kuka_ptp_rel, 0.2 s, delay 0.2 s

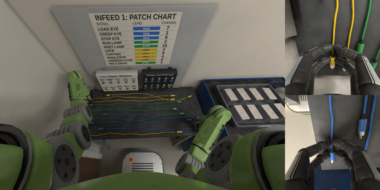R joints 40 -28 44 85 135 129 94, 316 -390 13, 0 3 -100, 100 0 0, 0, tips 18 -9 143, 18 5 142, -18 11 144, -18 -12 144. L joints 26 36 8 46 146 109 122, 570 428 12, 0 -2 -100, -100 -5 0, 0, tips 18 7 143, 18 -6 142, -18 -11 144, -18 12 144. Torso joints 812. Base. Head 0 57. Camera 100 1 786, 54 0 -84, 0 -100 0

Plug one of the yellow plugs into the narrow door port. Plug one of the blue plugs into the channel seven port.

R: PTP_REL {A1 -0.43, A2 -1.61, A3 2.32, A4 1.41, A5 -2.21, A6 2.60, A7 -1.44}
L: PTP_REL {A1 -0.25, A2 -2.52, A3 2.91, A4 3.00, A5 -2.68, A6 4.25, A7 -1.78}
